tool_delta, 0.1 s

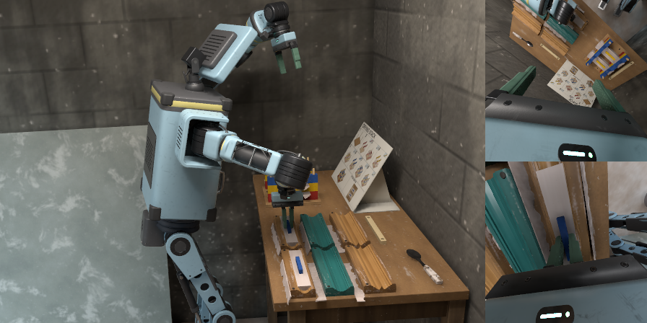R 126 829 1715, 1 99 -15, -100 0 -4, 12. L 162 288 1911, 21 96 -20, -39 26 88, 110. Base. Camera 877, -2 32 95, 100 5 0

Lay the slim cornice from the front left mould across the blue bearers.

R500500498500500500488 L500500500
